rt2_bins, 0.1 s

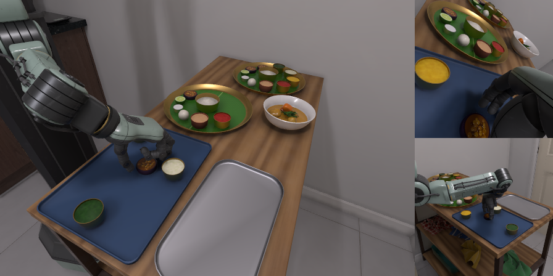R 512 43 37, 0 0 -100, 25 97 0, 65, tips 20 14 148, 31 99 150, 8 98 150, -13 48 80. Base. Camera 874 -172 456, -46 60 -65, 77 63 4

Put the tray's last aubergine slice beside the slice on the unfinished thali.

0 128 128 124 128 128 128 110 128 128 128 128 128 128 128 128 128 128 128 128 128 128 128
